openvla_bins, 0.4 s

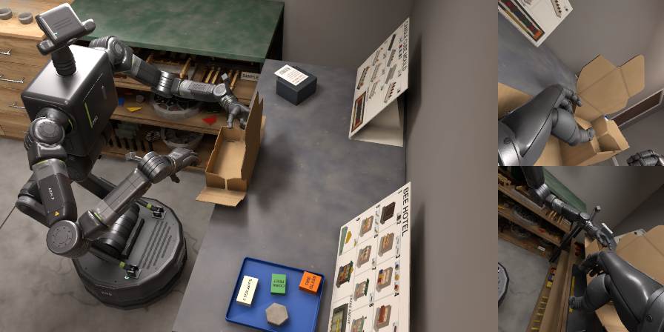R -219 16 1577, 11 51 85, 41 -80 43, 57, tips 15 11 124, 21 83 125, 4 83 125, -12 84 122, -28 86 109. L -30 -136 1693, -18 70 -69, -98 -11 15, 34, tips 19 -13 124, 16 -81 125, 7 -44 68, -10 -40 60, -21 -40 55. Base. Camera 1250, -2 -66 -75

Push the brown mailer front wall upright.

114 181 79 162 146 123 154 128 128 128 128 128 128 128 128 128 128 128 128 128 128 128 128 128 128 128 128 128 108 128 130 128 128 127 128 128 128 130 128 128 131 128 129 131 128 128 128
